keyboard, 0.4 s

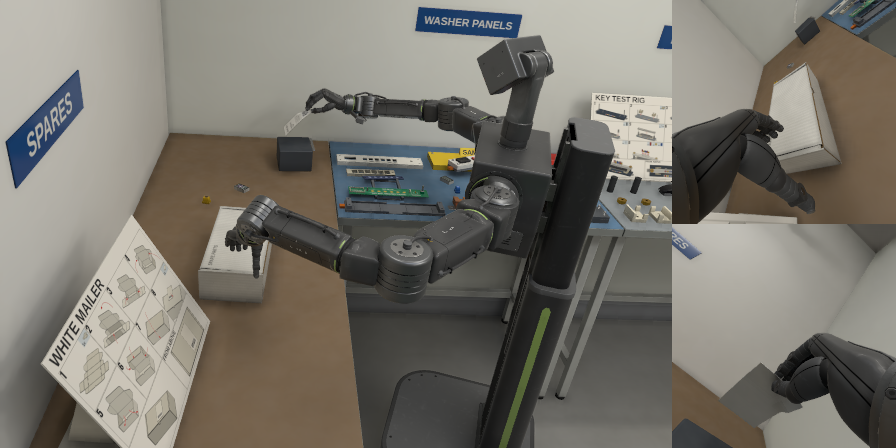R -28 709 1911, -85 51 -14, -50 -86 -8, 0, tips 13 33 104, 17 43 105, 4 43 105, -10 41 102, -23 40 91. L -127 771 1117, -3 100 6, 40 7 -91, 81, tips 13 10 103, 18 -90 104, 3 -89 105, -11 -90 102, -24 -88 86. Base. Camera 1709, 4 51 86, 100 -8 0

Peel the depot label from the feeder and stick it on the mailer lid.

R> a2 r1 s10 l1
